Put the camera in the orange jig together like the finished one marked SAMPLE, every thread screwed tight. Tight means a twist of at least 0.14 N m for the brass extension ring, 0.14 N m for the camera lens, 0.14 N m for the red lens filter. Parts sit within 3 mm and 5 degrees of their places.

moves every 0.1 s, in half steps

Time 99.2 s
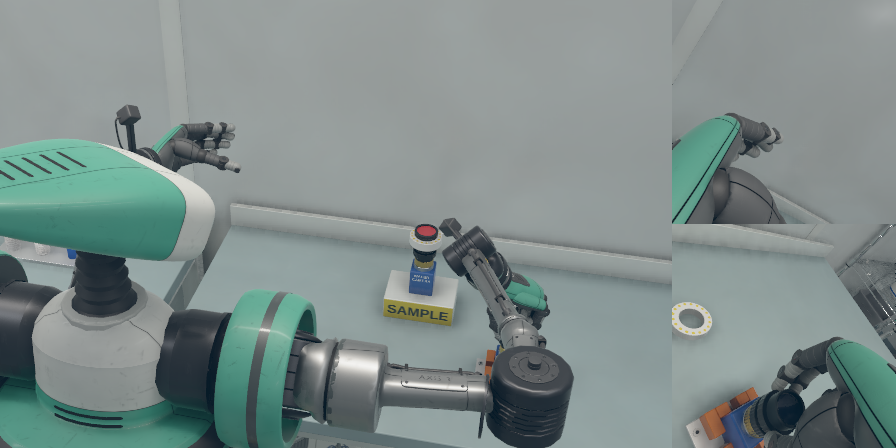C534 R574747545500600500595500532034t511523624i524571625m506572625r490540558l479540553e558692451 L460682578597521516516500401096t515512623i521394624m504394625r487393622l472396602e391751524

Rt498500500i500499500m501500500r500499501l500500501
R499498499t499499500i500501500m501501500
Rt500499500i500501500m500501500
Rt501498500i500502500m500502500
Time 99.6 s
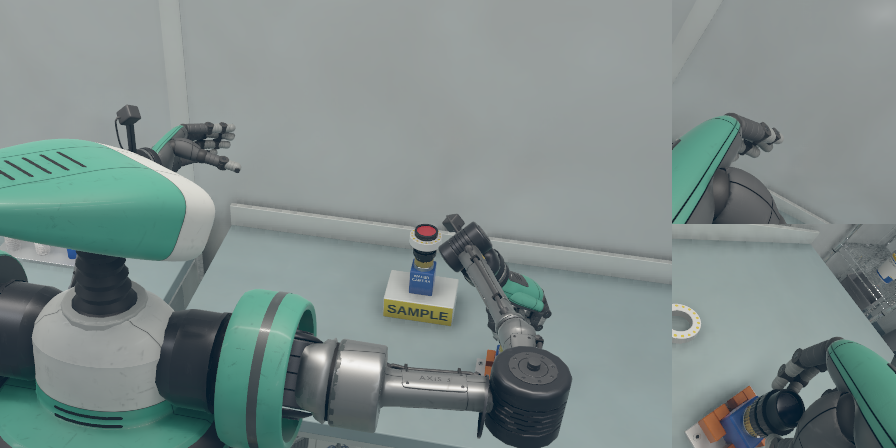C534 R573747545500600500597500525038t509521624i525573625m507574625r490540559l478540554e558694453 L460682578597521516516500401096t515512623i521394624m504394625r487393622l472396602e391751524

Rt501495500i500504500m500504500r500500501l501500501
Rt503494500i499507500m500506500r500500503l500500502
Rt504496500i499504500m500504500r500501503
Rm499500500r500501503l500500502
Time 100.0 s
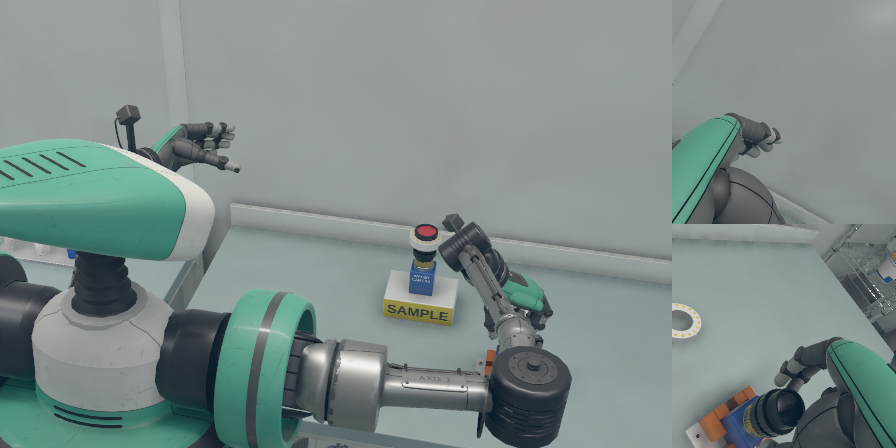C534 R573747545500600500597500525049t513515624i524579625m507580625r490540562l478539556e558694453 L460682578597521516516500401096t515512623i521394624m504394625r487393622l472396602e391751523

R500500500500498500500t502500500r500501503
R499502501500486500500r500500502l501500502
R500502500500474500500t501500500r500500502
R501500499500462500500r500500502l500500502
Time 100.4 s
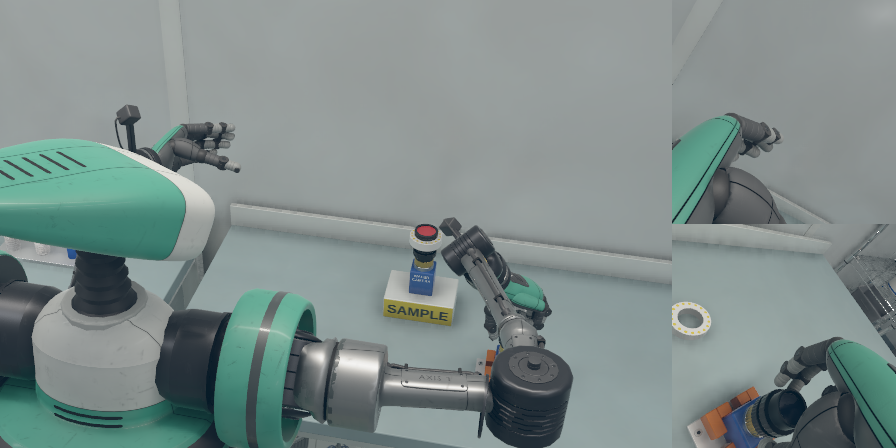C534 R573747545500600500594500534049t514515624i524578625m506578625r490540565l479539558e558692451 L460682578597521516516500401096t515512623i521394624m504394625r487393622l472396602e391751524

R501498499500448500500
R501498499499426501500
R500498497499410501500
R501498499500406500500l501500501
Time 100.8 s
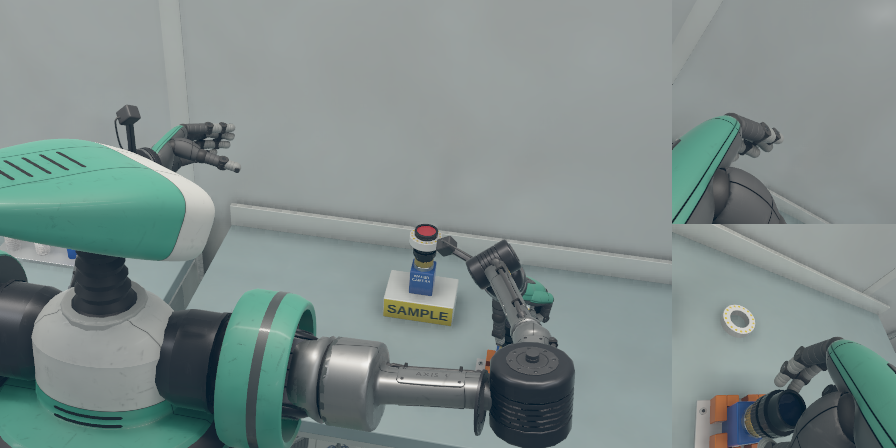C534 R573747545500600499569501573049t515515624i524578625m506578625r490540566l478539559e557683443 L460682578597521516516500401096t515512623i521394624m504394625r487393622l472396602e391751523

R503498497500410500500
R503498500500414500500
R504498499501418501500
R503498500501426501500t500505500i500495500m500495500
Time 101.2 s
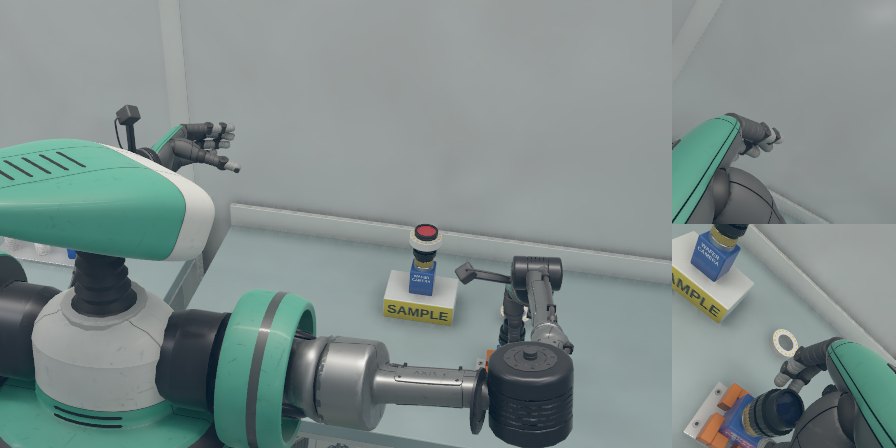C534 R574747545501600499516501599049t515515624i524578625m506578625r490540566l479539560e555680440 L460682578597521516516500401096t515512623i521394624m504394625r487393622l472396602e391751523

R501498501501438501500
R499498501501456501500i500495500m500495500
R499500501501478501500t500504500i500495500m500495500
Rt501500500i500499500m500499500
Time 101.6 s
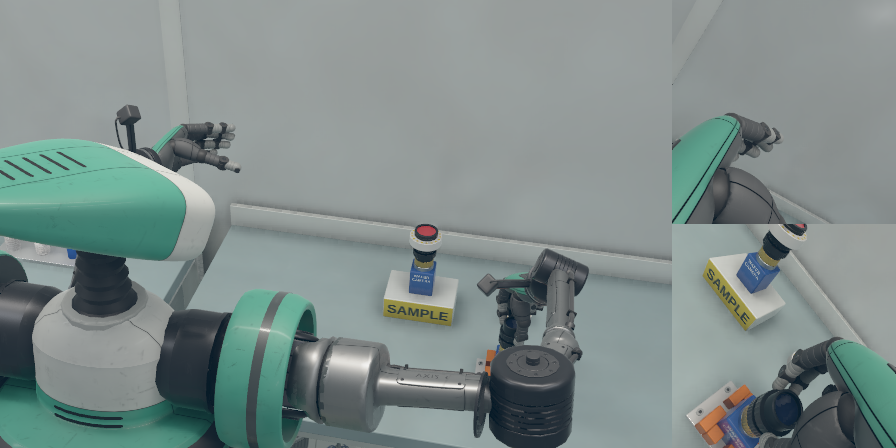C534 R574747545500600501484499599038t515519624i524572626m506572626r490540566l479539560e556683442 L460682578597521516516500401096t515512623i521394624m504394625r487393622l472396602e391751524

Rt501513498i499494499m500494498r500500498l500500499
R500500500500510500500t502528492i499488496m500488495r500500497l500500497
R500500500500528500500t503536487i498482495m500483493
R500498500500546500500r500500497l501500497
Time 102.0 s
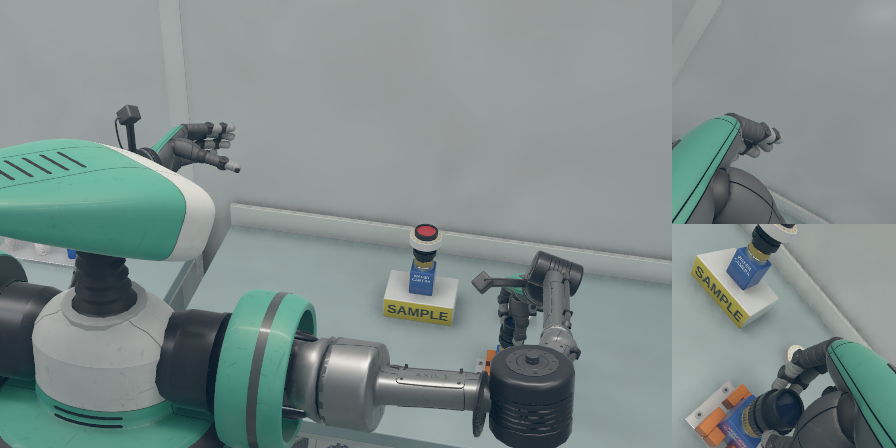C534 R574747545500600500492500600033t514522624i524570625m506571625r490540564l479539557e556682441 L460682578597521516516500401096t515512623i521394624m504394625r487393622l472396602e391751524

R500498500500558500500t505536487i497481495m499482493r500500497
R500498500501564499500t508534488i497483495l501500498
R500498500501568499500t511530490i497486496m499484494r500500497l500500498e497494497
R503500500501568499500t515525493i497489497m500487496l500500498
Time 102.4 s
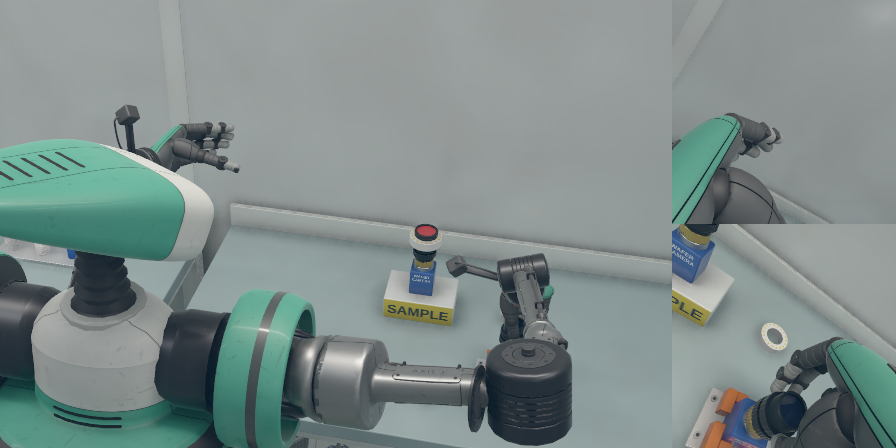C534 R573747545500600500537500593032t505523623i525569625m506571625r491540560l479539554e555679440 L459682578597521516516500401096t515512623i521394624m504394625r487393622l472396602e391751524

R503500500500570500500t517521495i497492498m500489497r499500497l500500498
R499498501500570500500t518518497i498493499m500491498l500501498
R494500503500570500500t517515498m500494499r500501498
R491500505501568501500t513511498i498492498m500501500l500501499
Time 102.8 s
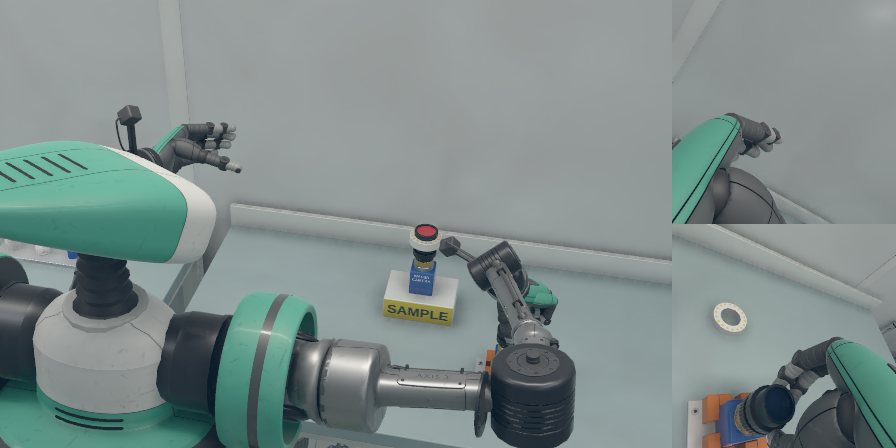C534 R575747544501600500575500566027t509526623i524571625m506564623r490541557l479540552e556682442 L460682578597521516516500401096t515512623i521394624m504394625r487393622l472396602e391751524

R488502508501566501500t512507499i498494498m500504501r500501499l500501499
R488502511501562501500t510502500i499496499m500503501r499501499
R488502511500558500500i499495499r499502499
R493502507500542500500t504503500i500496500m500499500r500501500
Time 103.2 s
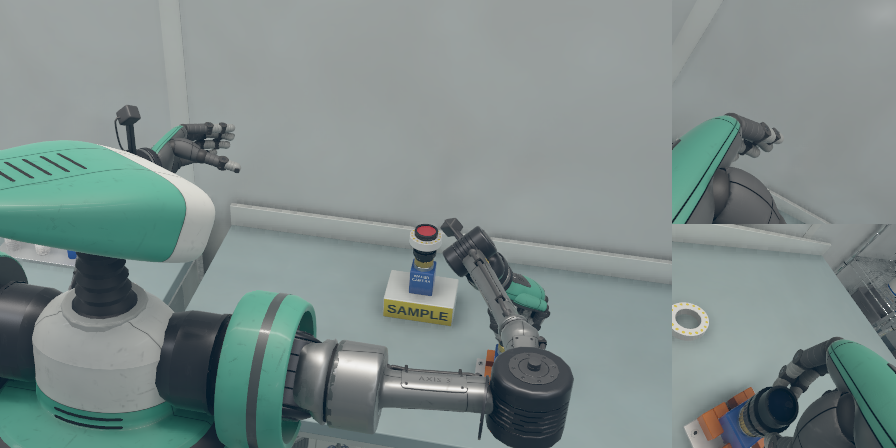C534 R574747545500600500594500534033t511522624i523572625m506568624r490542556l478541551e558692450 L460682578597521516516500401096t515512623i521394624m504394625r487393622l472396602e391751524

R496502504499522501500t498504499i500499500r501499501
R497500503t497503499i500500499m500499499
Rt499502499i500501499m500500499r500499500
Rt500501499i500502500m500501499
Rt500500499i500502501m500502500
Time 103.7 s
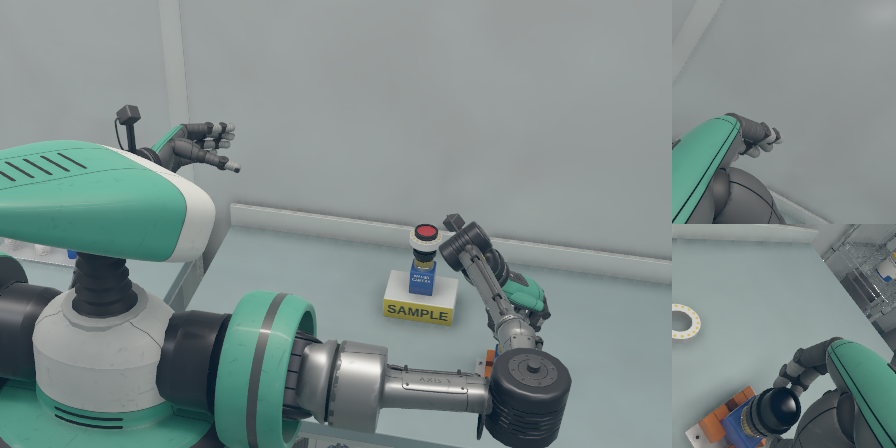C534 R574747545500600500597500525036t509521623i523573625m506569624r490541557l478541551e558695453 L460682578597521516516500401096t515512623i521394624m504394625r487393622l472396602e391751524

Rt502495500i500506500m501508500r500500503l500499503
Rt505493501m501509501r500499504
Rt505495501i500502500m501509501l501498504
Rt503498501m500503501r500500505l501499504
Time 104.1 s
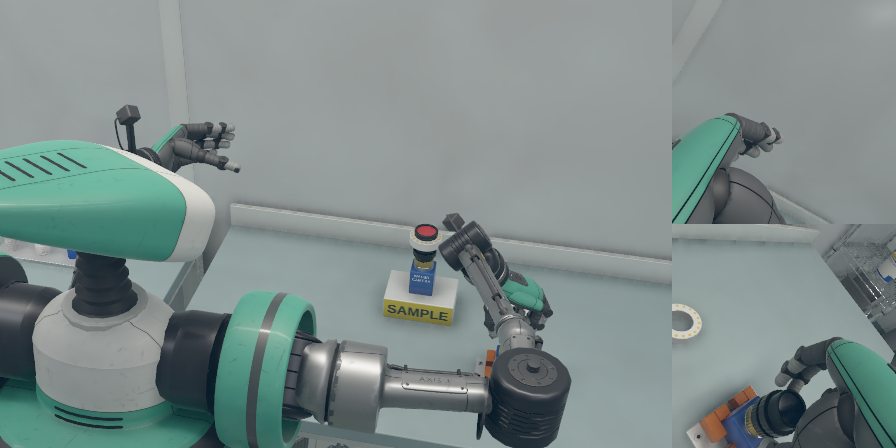C534 R573747546500600500597500525048t513516624i523579625m506578625r490540560l478540554e558695453 L460682578597521516516500401096t515512623i521394624m504394625r487393622l472396602e391751524

R499498499t501498500i500502500m500502500l500499504
R499490499t501492500i500508500m500506500r500501503l500500503
R500478500501498499500t500487500i500513500m500512500r500500502
R499464499509492489500i500511500l500500501
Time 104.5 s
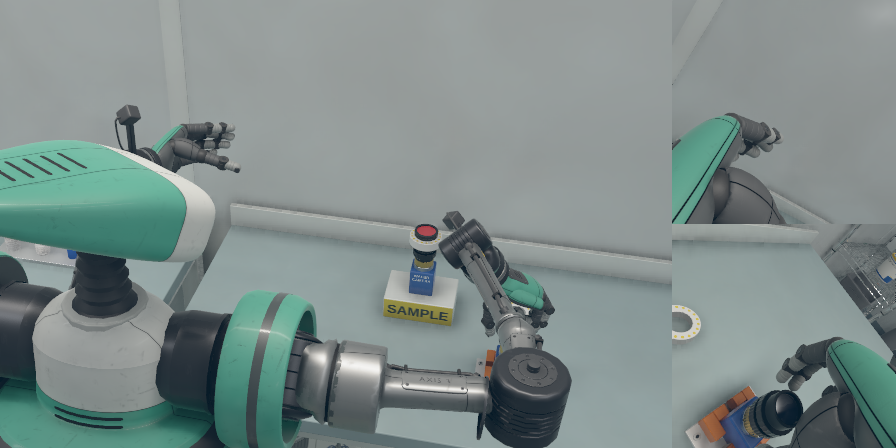C534 R573745545500600500597500525064t515507624i523586625m507587625r491540565l479539559e558694453 L460682578597521516516500401096t515512623i521394624m504394625r487393622l472396602e391751524

R497454500516484479500t500494500
R497446506521478475500
R501446516521474475500
R506456530518472475500
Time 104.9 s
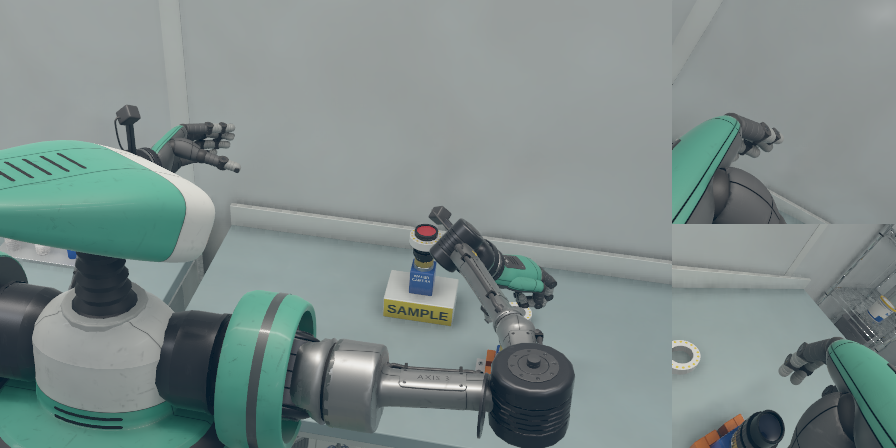C534 R574735547514598514591482537076t515501624i523592625m506592625r491540566l478539559e557686446 L460682578597521516516500401096t515512623i521394624m504394625r487393622l472396602e391751524

R509468543514472477500
R513478553508468479500
R516484556504466483500
R517490557499464487500
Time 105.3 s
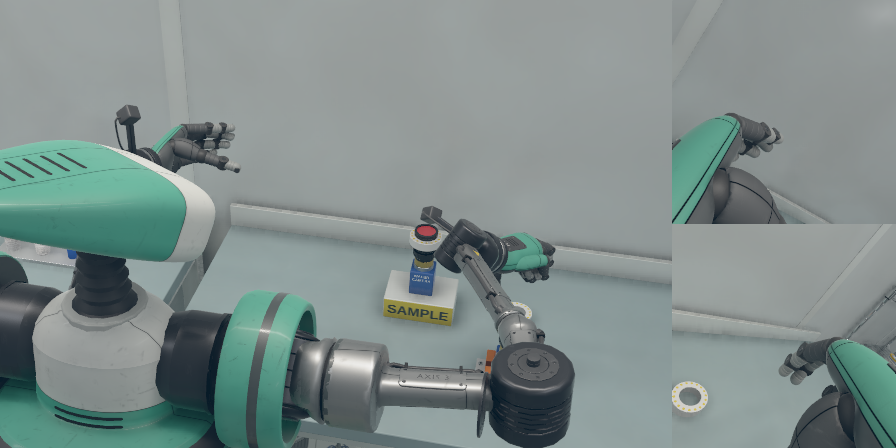C534 R577730557524594524577467554076t515501624i523592625m506592625r491540566l478539559e558687447 L460682578597521516516500401096t515512623i521394624m504394625r487393622l472396602e391751524

R517496557496462490500
R519502559493462490500
R519508559495462488500
R516518556495462488500
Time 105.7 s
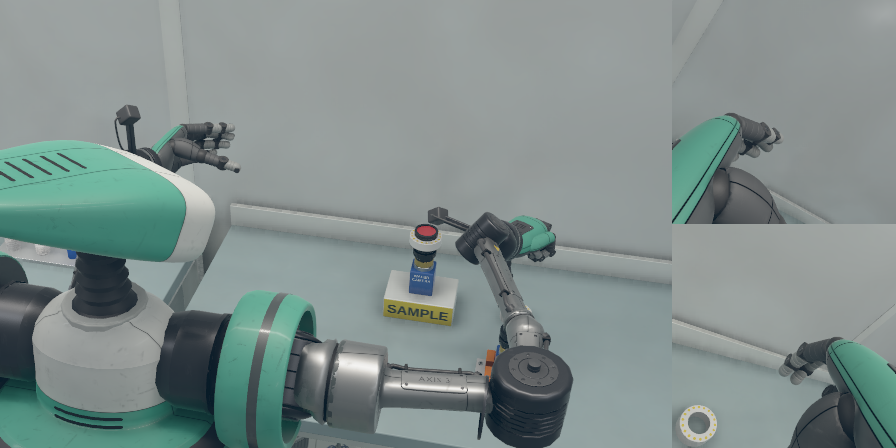C534 R580730568524593526561464571076t515501624i523592625m506592625r491540566l478539559e558693452 L460682578597521516516500401096t515512623i521394624m504394625r487393622l472396602e391751524

R515528552493462490500
R514538544493462490500
R511546539493462490500
R509554530492462488500
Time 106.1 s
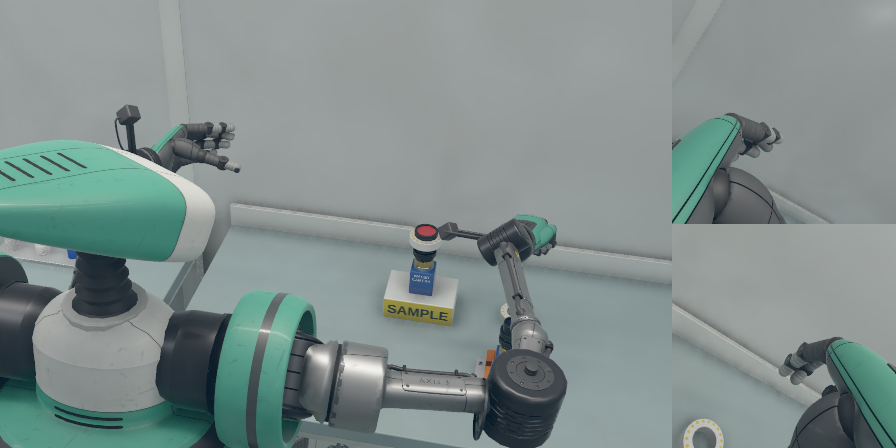C534 R583737579524593529534464587076t515501624i523592625m506592625r491540566l478539559e558700458 L460682578597521516516500401096t515512623i521394624m504394625r487393622l472396602e391751524

R507556526492464488500
R506558519492464488500e496516520
R505560514491464487500e496514522
R504560510485466487500
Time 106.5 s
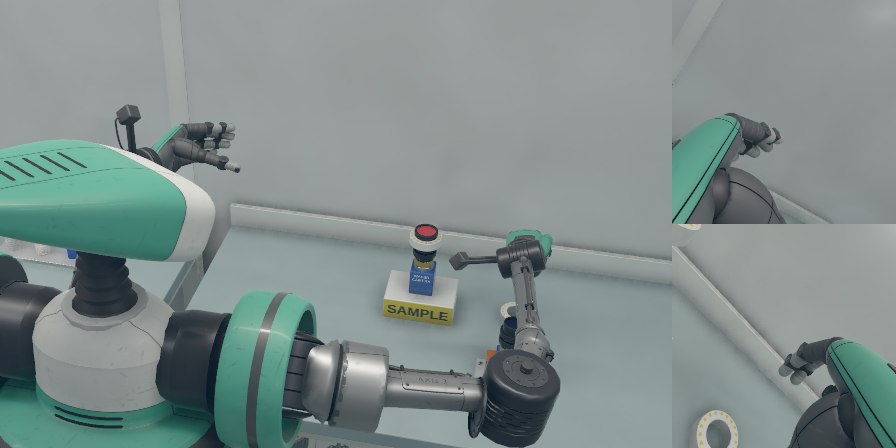C534 R584748583525592529508468594076t515501624i523592625m506592625r491540566l478539559e558704462 L460682578597521516516500401096t515512623i521394624m504394625r487393622l472396602e391751524

R501562507478470488500
R498554507474474489500
R497546506469476487500
R498532504469478487500
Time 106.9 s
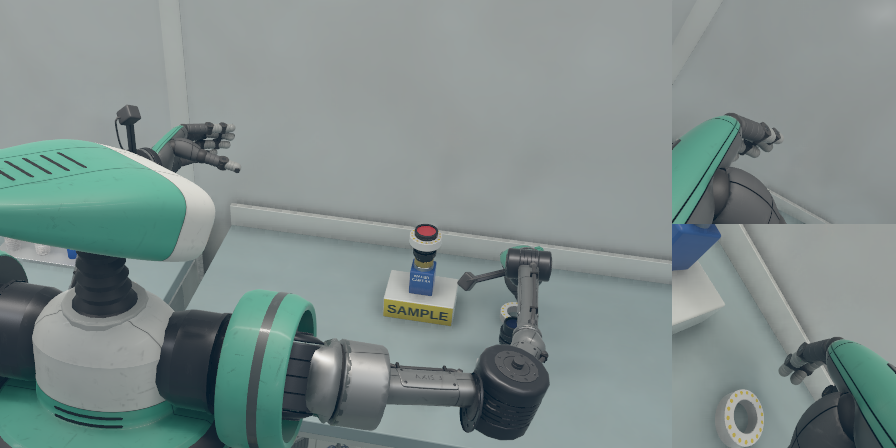C534 R584760584528594518487485598076t515501624i523592625m506592625r491540566l478539559e556709470 L460682578597521516516500401096t515512623i521394624m504394625r487393622l472396602e391751524

R499520501469480487500
R499510501479488492500
hold
hold
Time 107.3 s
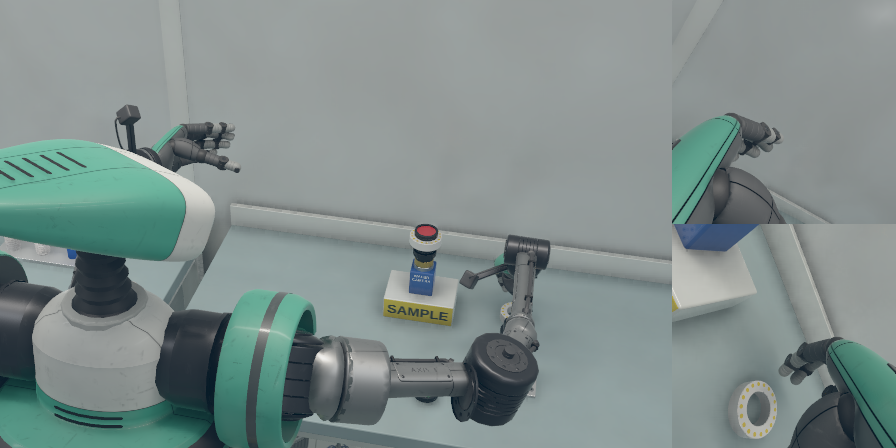C534 R584763584532594507477500597076t515501624i523592625m506592625r491540566l478539559e554710477 L460682579597521516516500401096t515512623i521394624m504394625r487393622l472396602e391751524

hold
hold
R498510504
R498522510t500504500i500497500m500497500
R498532510t500510500i500491500m500492500
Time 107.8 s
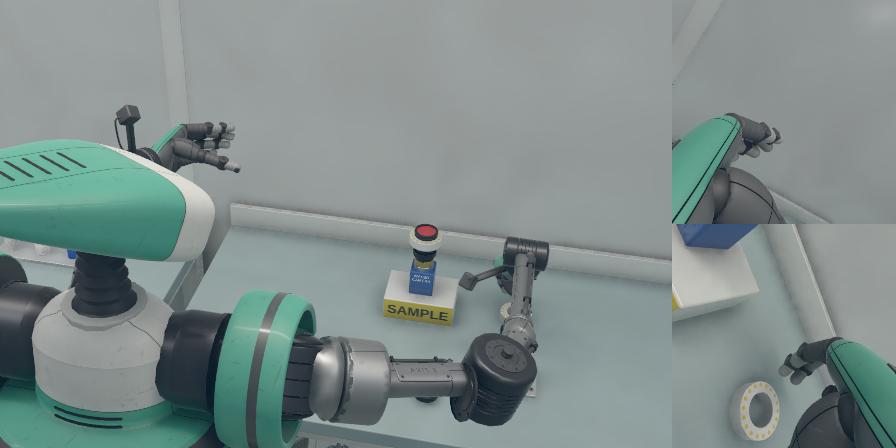C534 R584764585532594507478500597076t515501624i523592625m506592625r491540566l478539559e553711478 L460682578597521516516500401096t515512623i521394624m504394625r487393622l472396602e391751524

R500532506t500508500i500493500m500492500
R500528500t501511500i500495500
R500518500t500501500
R500508500t500500501m500499500
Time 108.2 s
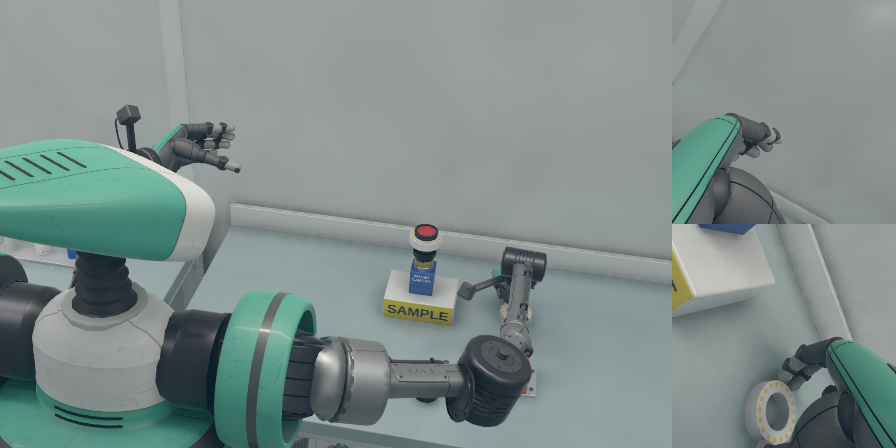C534 R584770586532594507478500597056t515513624i523584625m506584625r491540566l478539559e552713479 L460682578597521516516500401096t515512623i521394624m504394625r487393622l472396602e391751524

Rt500514499i500492500m500492499r499500499l501500499
R499500499t502529495i499485499m500485497r500500497l501500497
Rt502531492i499484498m499485496r500500497
Rt501520496i499490499m500490498r500500497l501500497
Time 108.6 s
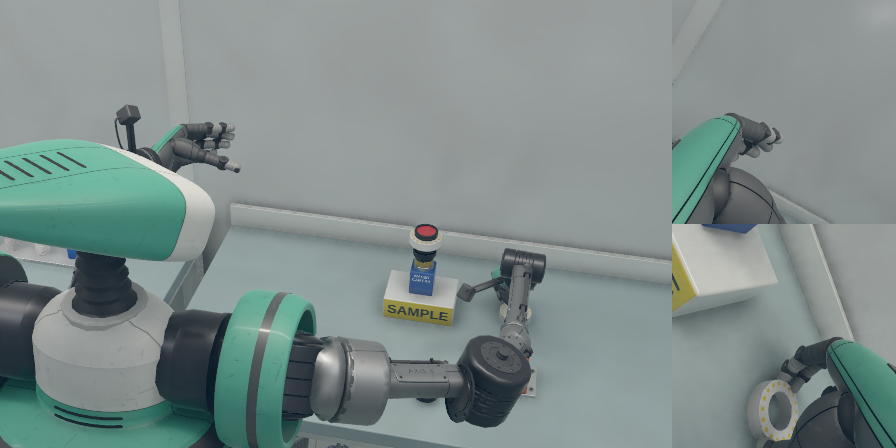C534 R584771586532594507478500597050t515516625i524581625m506581625r490540563l479539557e552713479 L460682578597521516516500401096t515512623i521394624m504394625r487393622l472396602e391751524

R499488499504498502500t501511498i499494499m500494499r500500497l501501498
R499470496513496505500t500506499i500496499m500496499r500500497l501501498
R499446487518494505500t500504500i500498500m500498500r500500497l500500498
R496426471520494507500t500503500i500499500m500499500r500501497l500500498
